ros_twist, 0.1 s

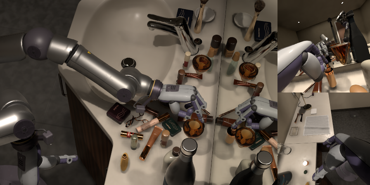R 386 -285 246, 63 1 -78, -53 -72 -44, 106, tips 16 -12 136, 28 115 137, 5 116 138, -18 116 134. L 808 -71 101, 56 -46 -69, -77 3 -64, 0, tips 23 -48 89, 23 -57 138, 5 -37 99, -11 -30 88. Camera 474 -742 1353, 11 53 -84, 99 -14 4

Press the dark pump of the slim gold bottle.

right_twist: {linear: {x: 0.000, y: 0.000, z: 0.000}, angular: {x: 0.00, y: 0.00, z: 0.00}}
right_gripper: {position: 0.106}
right_thumb: {thumb_x: 0.000, thumb_y: 0.000, thumb_z: 0.000}
right_index: {index_x: 0.000, index_y: 0.000, index_z: 0.000}
right_middle: {middle_x: 0.000, middle_y: 0.000, middle_z: 0.000}
right_ring: {ring_x: 0.000, ring_y: 0.000, ring_z: 0.000}
left_twist: {linear: {x: -0.005, y: 0.007, z: -0.025}, angular: {x: 0.00, y: 0.00, z: 0.00}}
left_gripper: {position: 0.000}
left_thumb: {thumb_x: 0.000, thumb_y: 0.000, thumb_z: 0.000}
left_index: {index_x: 0.000, index_y: 0.000, index_z: 0.000}
left_middle: {middle_x: 0.000, middle_y: 0.000, middle_z: 0.000}
left_ring: {ring_x: 0.000, ring_y: 0.000, ring_z: 0.000}
